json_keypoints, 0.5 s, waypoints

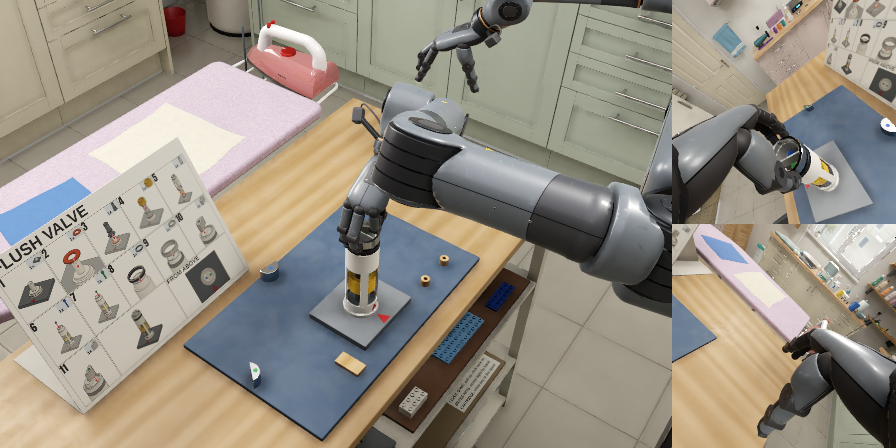R 556 -404 1094, 0 0 -100, 100 0 0, 96, tips 17 -13 122, 29 106 123, 6 107 125, -18 107 121. L 528 64 1065, 0 0 -100, -7 -100 0, 53, tips 16 -12 124, 27 -82 125, 6 -82 124, -14 -42 57. Base. Camera 143 916 1940, 34 -65 -68, -89 -45 0
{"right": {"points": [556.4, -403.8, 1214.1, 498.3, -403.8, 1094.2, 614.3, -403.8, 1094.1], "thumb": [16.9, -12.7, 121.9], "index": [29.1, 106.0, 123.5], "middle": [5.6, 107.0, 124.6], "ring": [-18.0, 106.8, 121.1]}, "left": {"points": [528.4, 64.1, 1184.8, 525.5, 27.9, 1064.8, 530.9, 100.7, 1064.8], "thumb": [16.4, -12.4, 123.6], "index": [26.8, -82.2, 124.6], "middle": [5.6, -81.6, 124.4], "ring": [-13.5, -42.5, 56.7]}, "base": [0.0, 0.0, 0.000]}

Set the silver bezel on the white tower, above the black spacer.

{"right": {"points": [556.6, -404.4, 1214.0, 498.5, -404.3, 1094.1, 614.5, -404.3, 1094.0]}, "left": {"points": [529.0, 64.9, 1184.9, 518.7, 37.9, 1064.8, 538.7, 92.3, 1064.9], "thumb": [18.5, -22.5, 122.8], "index": [26.8, -76.5, 124.7], "middle": [5.6, -76.0, 123.8], "ring": [-13.3, -41.4, 57.5]}}
